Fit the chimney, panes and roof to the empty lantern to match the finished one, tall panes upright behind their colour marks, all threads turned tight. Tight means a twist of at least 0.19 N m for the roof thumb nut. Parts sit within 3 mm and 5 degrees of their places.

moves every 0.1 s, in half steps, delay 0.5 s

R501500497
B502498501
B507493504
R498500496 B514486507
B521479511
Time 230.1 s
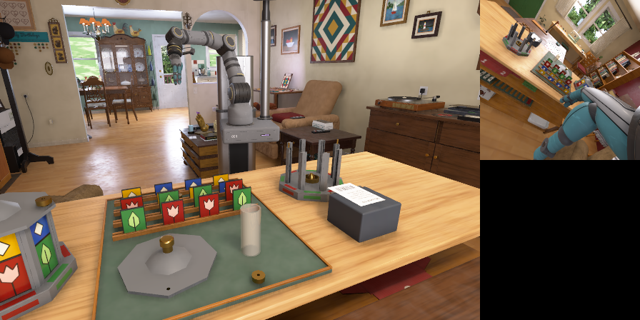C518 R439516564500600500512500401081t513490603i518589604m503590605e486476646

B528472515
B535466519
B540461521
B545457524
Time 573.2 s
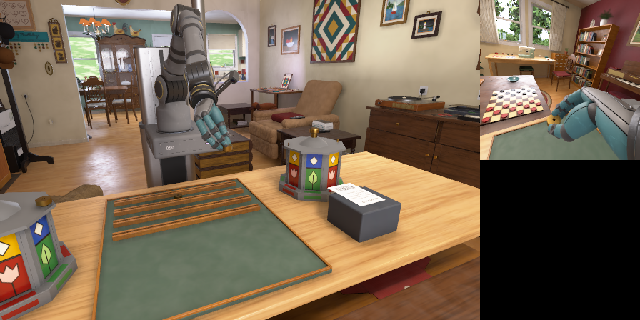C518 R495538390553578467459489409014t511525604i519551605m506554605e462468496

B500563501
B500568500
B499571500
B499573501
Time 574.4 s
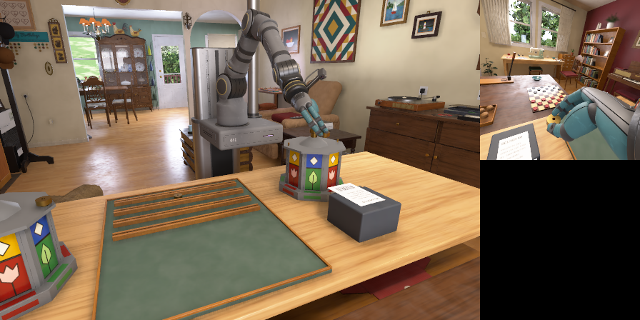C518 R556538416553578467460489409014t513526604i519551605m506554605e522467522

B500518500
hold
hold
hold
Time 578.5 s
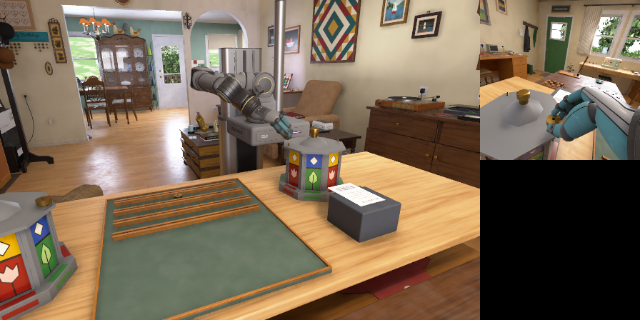C518 R538550457559578520545489411014t513525604i520551605m505553605e467513542

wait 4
R500502500
R501502502501500497500
R501504502500500496500
R503502501499500494500
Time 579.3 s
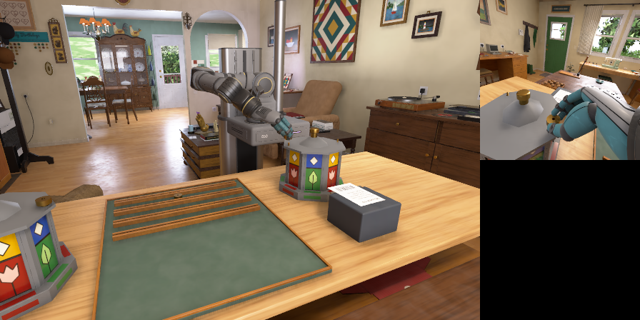C518 R538550457559578520545489411014t513525604i520551605m505553605e467513541

R503504501499500494500
R503502501499500494500
R503504501499500494500
R502502499499500494500
R502504499499500494500
R500502500498500492500
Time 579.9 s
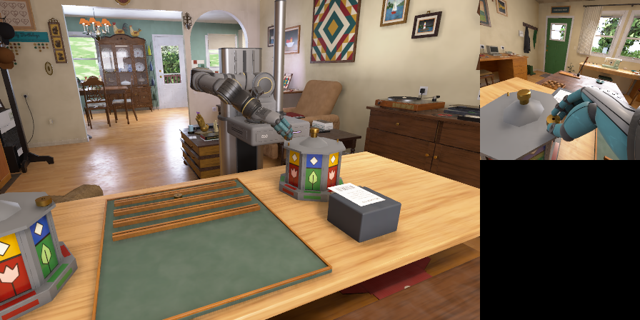C518 R538551457560577520544488411014t513525604i520551605m505553605e466514542

R501504502
R501504502499500494500
R503504501499498494500
R503506501499498494500
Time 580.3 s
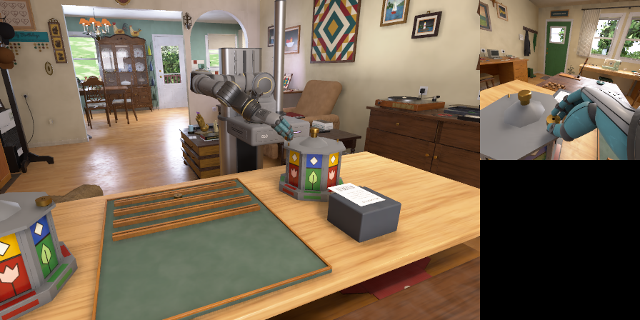C518 R539551457563575520544486411014t513525604i520551605m505553605e466516542

R502510499
R502514499
R502516499
R502516499
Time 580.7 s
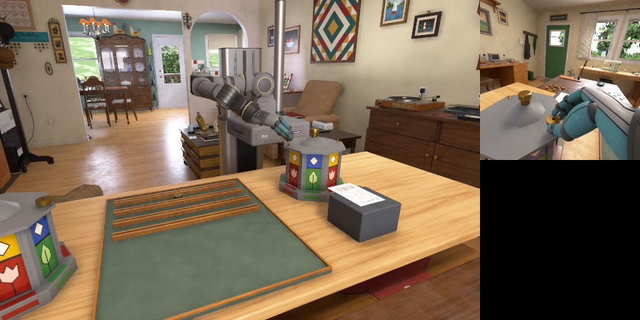C518 R539552457565573519544484411014t513525604i520551605m505553605e466518543

R502512499
hold
hold
Rt501511497i499498499m500492497
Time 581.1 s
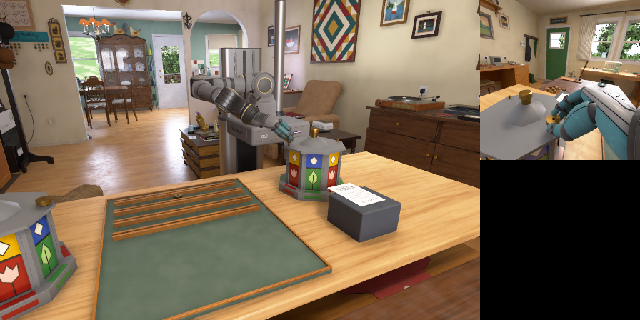C518 R539553457567572519544483412014t513525604i520551605m505553605e466521543

Rt500504499i500499500m500497499
Rt500499500i500501500m500501500
Rt500499500
Rt500498500i500503500m500502500
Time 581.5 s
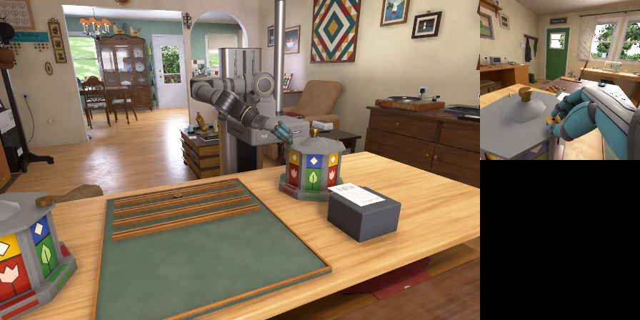C518 R539555458567571519544482412013t513525604i520548604m505553605e466522543

Rt500498500m500503500
Rt500494500i501510501m500506500
Rt500494500i500514502m500508500
Ri500517502m500505500
Ri499508501m500502500
Ri499501500
hold
Ri500498500
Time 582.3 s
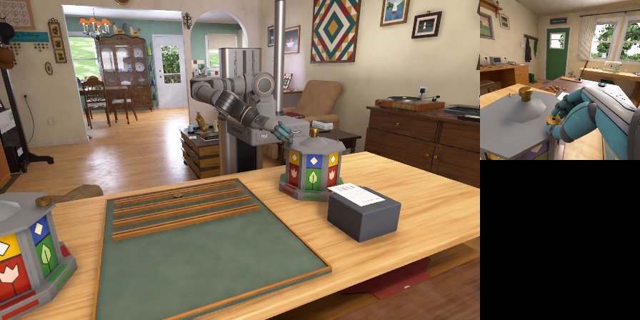C518 R539555458567571519544482412019t513521605i520550603m505557605e466522543

hold
hold
R500500500499500503500
R502500499498500505500
R502500499497500511500
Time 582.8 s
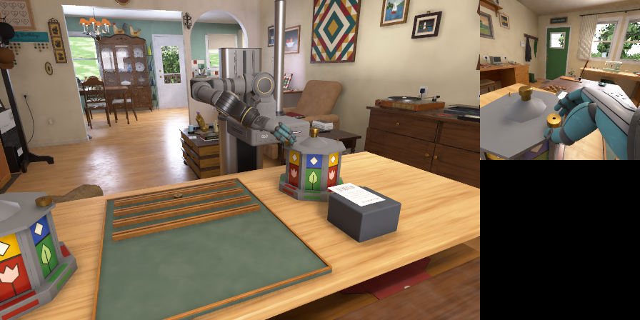C518 R539555457567572519544483412033t513517605i520562605m505562605e466522543

R504498500496500518500
R504498500493500526500
R507498501491500534500
R507498501489500539500
R507498501488500542500e519414493
R509498500489500544500
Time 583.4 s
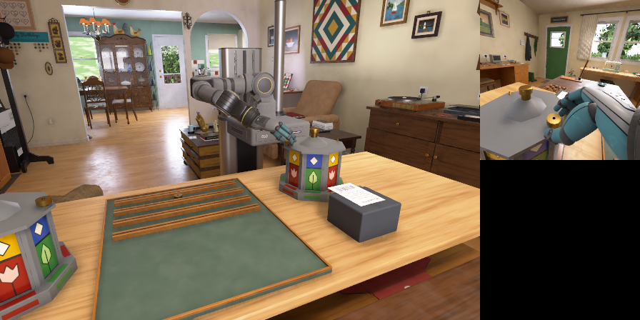C518 R539555457566573519544483412033t513517605i520562606m505562605e466521543

R510496502489500544500
R510498502487500545500
R510498502487500545500
R510500502488500542500
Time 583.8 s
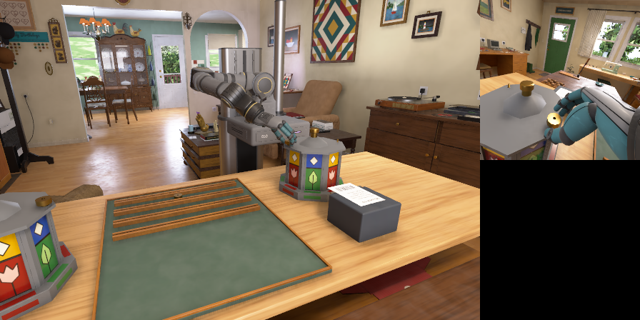C518 R539555457553583515547486413033t513517605i520562606m505562605e467511542

R509498500490500541500
R509498500490500537500e562424493
R506500499491500531500e558436495
R504500500494500523500
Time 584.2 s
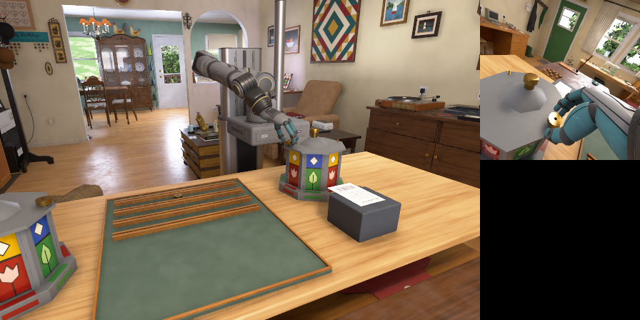C518 R540555458533594509549492413033t513517605i520562606m505562605e471497540

R502500499497498515500
R502500499497478508500
R502500499498452505500
R502500499499414503500
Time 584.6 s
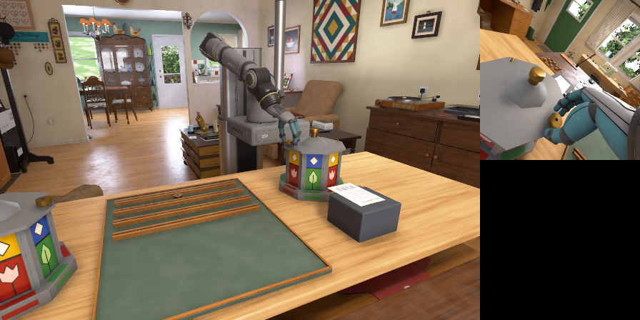C518 R541556458511599503550497414033t513517605i520562606m505562605e481482539

R500498500500382500500
R498500501500360500500e458670432
R501500502501350497500
R501502502501346497500
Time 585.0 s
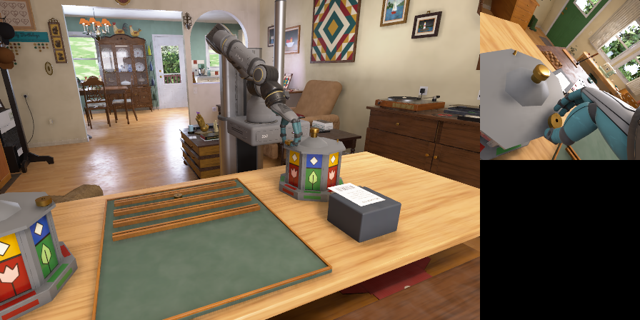C518 R541556458501600500552500415033t513517605i520562606m505562605e486477539

R502502504501344497500
R502502504501342497500e600544393
R502500504500342500500
R502500504500344500500e629496409
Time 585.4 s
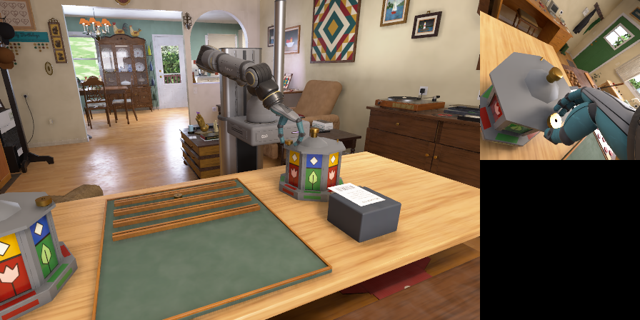C518 R541555457499600500587501451033t513517605i520562606m505562605e475498532

R501498502501348502500t500503500i500496500m500497500e633470430
R500496500501368502500t500508500i500491500m500492500e618458450
R500494500501394502500t500505500i500495500m500495500
R499494498500432500500t500506499i500497499m500498499
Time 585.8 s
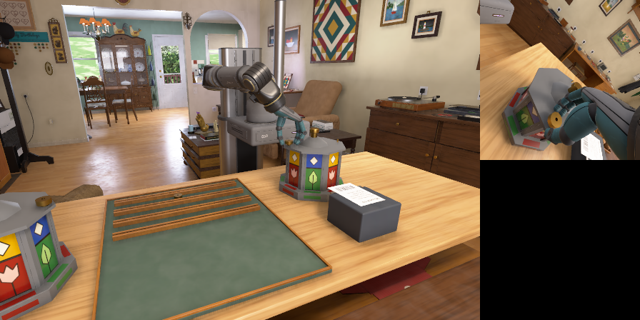C518 R541556458500600500595500530033t513517605i520562606m505562605e483512517

R500494500500462500500t500510497i499498498m500498498
R500496500498484501500t501515496i499495498m500496498
Rt501514496
Rt501515496i499494499m500495499
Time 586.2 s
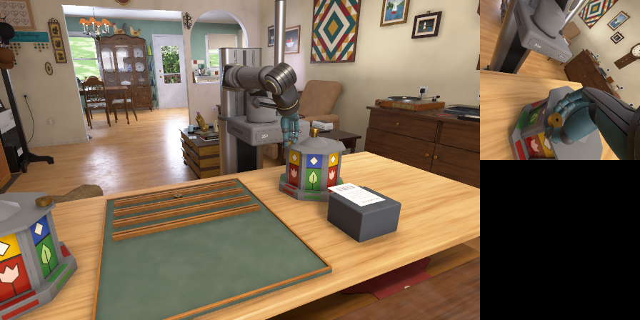C518 R541556458501600500545500589027t513519605i520559606m505559605e502510506

Ri499493499
hold
Rt500515495
R500498500498504501500e501490502
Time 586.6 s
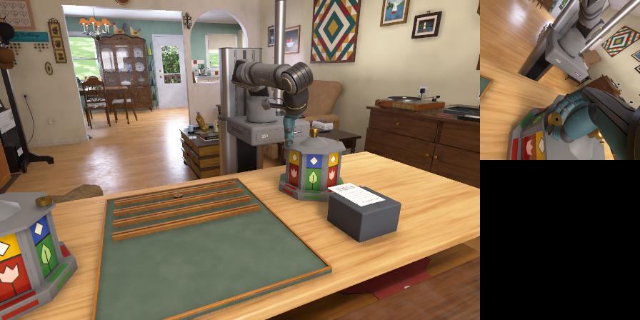C518 R541556458501600501517499599019t513523604i519555604m505555604e509508503

R500498500498524501500e491482505
R501498502500548500500
R501498502500586500500
R499498503500616500500
R499498503501638502500
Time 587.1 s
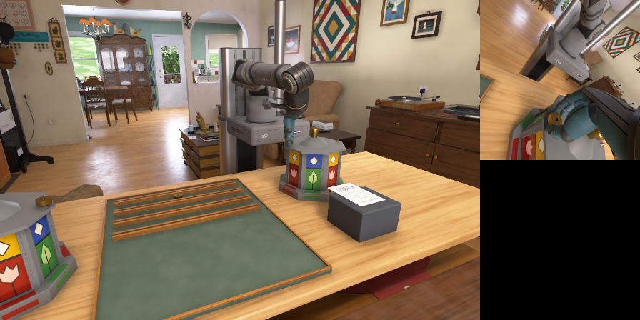C518 R541556458501600500516500599018t513523604i519554605m505553604e509508503

R499496503502648499500t504515496
R501496502502654499500
R501496502502654499500
R501498502502656499500
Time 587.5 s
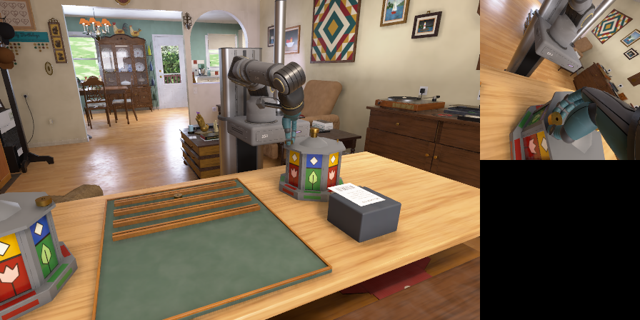C518 R541556458500600500541500591017t511524604i519554605m505553604e506505505

R501498502501654497500
R501498502499654498500
R501498502499654498500t506515496m500496499
R501500502500650500500
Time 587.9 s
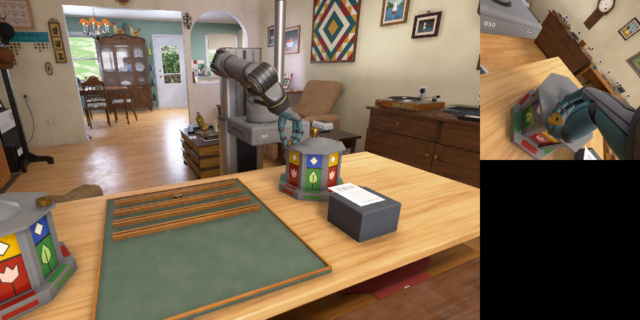C518 R541556458499600500592501538017t511524604i519554605m505553604e491499515

R501502502500646500500
R500500500499622498500
R500498500497596499500
R500498500496574497500
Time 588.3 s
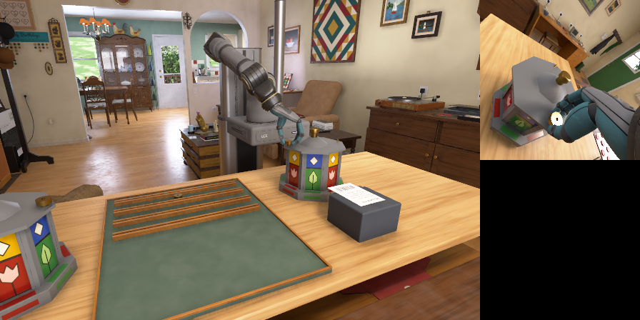C518 R540556458499600501592501460017t511524604i519554605m505553604e485485530

R500498500497560499500
R500498500497556499500
R502498499498554501500
R502498499498558501500
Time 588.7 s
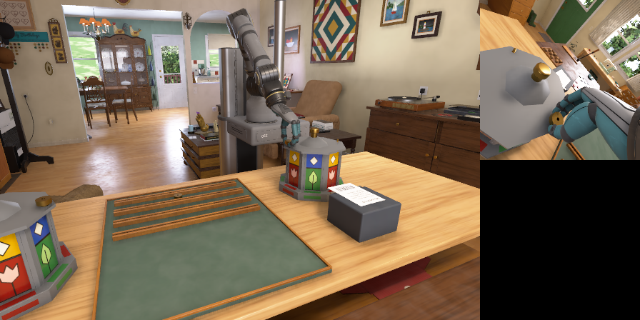C518 R540556458500600503542502409017t511524604i519554605m505553604e505464539

R502498499500562500500t506514495i499492497
R502496499498566501500
R501496497498568501500e553508502
R501498497498582501500
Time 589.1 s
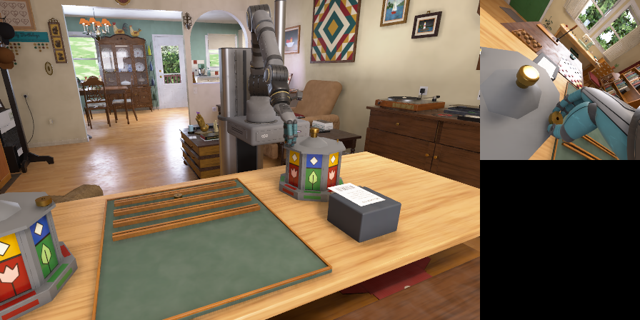C518 R540556458501600501511501401016t512525604i519555605m505553604e523459542

R501498497498606501500
R501498497498630501500
R501498497499644503500
R499498498499652503500
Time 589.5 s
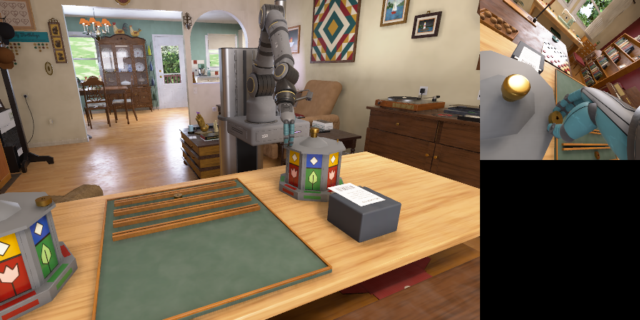C518 R540556458501600502479502402016t513525604i520555605m505553604e535459544

R500498500499654503500
R500498500498654501500
R500498500500654500500t503515496i499494499
R500498500500652500500
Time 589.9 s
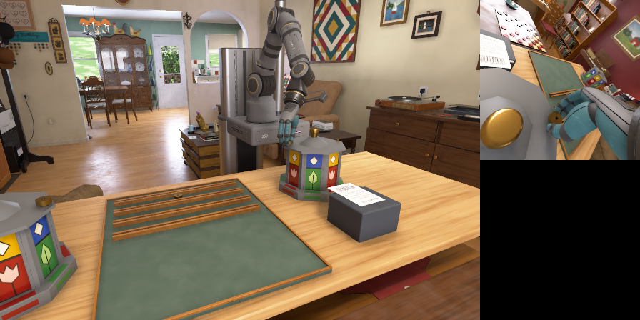C518 R540556458501600501431502427017t514524604i519554605m505552604e544462542

R500500500500652500500
R498500501500652500500
R498500501500654500500
R497500499502642499500t502507498i500496499m500498499
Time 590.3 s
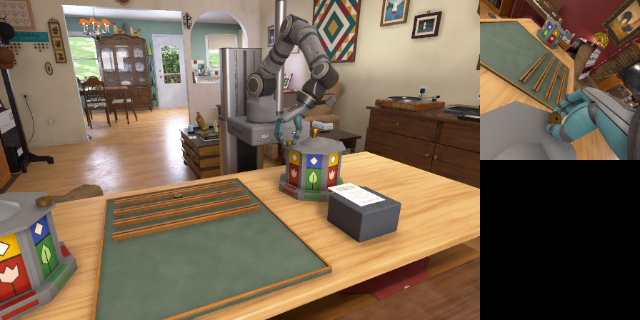C518 R540556458501600500400501499017t514523604i519554604m505552604e554471532

R496498500502620499500t499500500i500499500m500500501
R496498500503588501500t500499500i500501500m500501500
Rt500499500i500502500m500502500
Rt501499500i500503500m500503500
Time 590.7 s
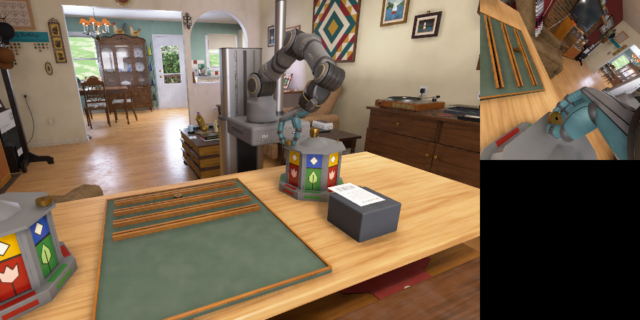C518 R541556458500600498429501571017t514524604i519555605m505552604e555484518

R498500501500510500500t502498500i500504500m500503500
R498500501499492498500t501496500i500504500m500505500
R498500501499468498500t501496500i500503500m500505501
R498498501500434500500t500497500i500502500
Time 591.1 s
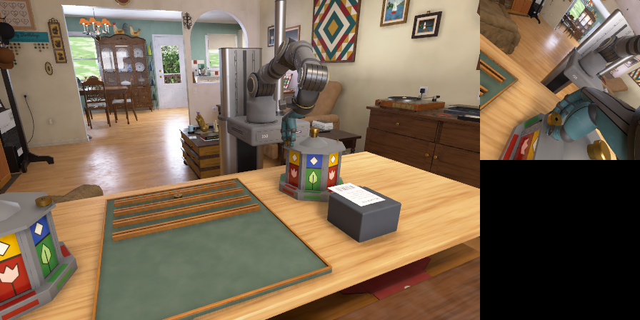C518 R541556458500600499483501598020t512522605i520555605m505553605e549492510

R497498499500400500500t500499500
R500498500501374502500t499500500m500501500e543448550
R499498498500358500500m500501500
R499498498501350502500
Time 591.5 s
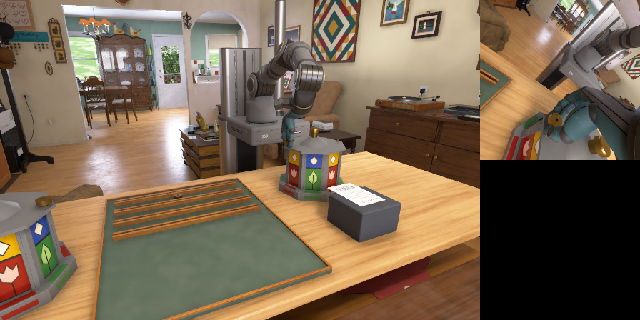C518 R540556458499600499487501599027t513518605i520559605m505557604e547493509

R499496498501348502500t500501500
R500496500501346502500
R500496500500346500500
R500498500500346500500
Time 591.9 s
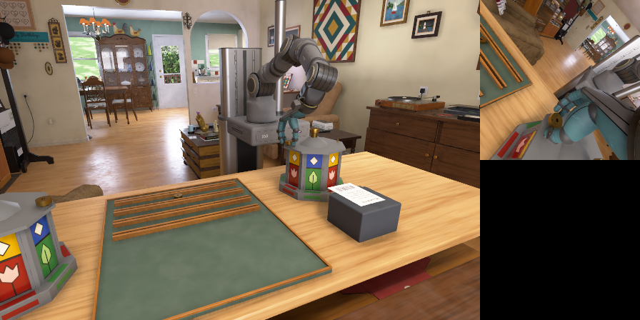C518 R540556458500600499441501581031t513517605i520561605m505560605e552489513

R502500499500348500500
R504500500500348500500
R504500500500348500500
R505500502500360500500
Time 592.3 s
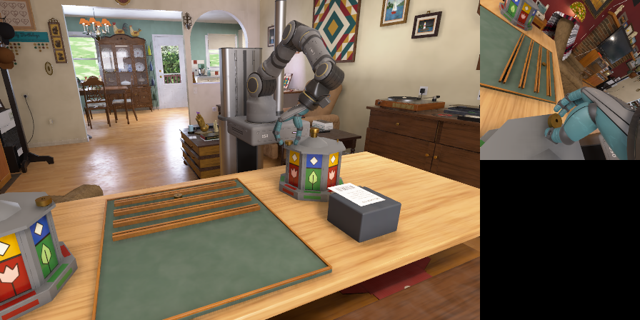C518 R540556458500600499401501514031t513517605i520561605m505561605e556477525

R503500501500380500500
R503500501499398498500
R502498499499410498500
R501498497497422499500
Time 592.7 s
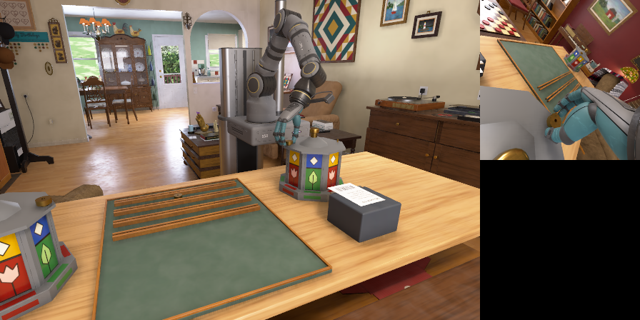C518 R540556458501600500421501438030t513518605i520561605m505561605e549465538

R498496496498432501500
R498496496498438501500
R498496496498442501500e421506491
R499496498499442498500
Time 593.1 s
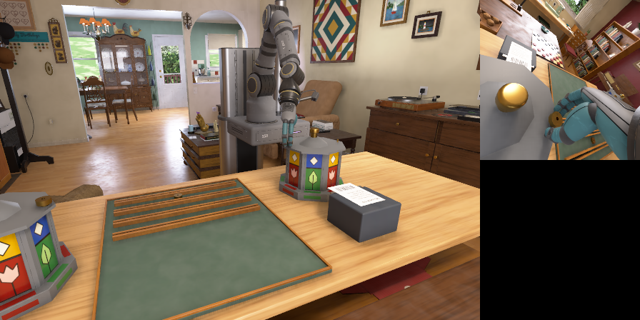C518 R541556458501600502474502403030t513518605i520561605m505561605e539459544

R501498497499432498500e408520487
R502498499499410498500
R501494497499386498500
R501492497498366496500
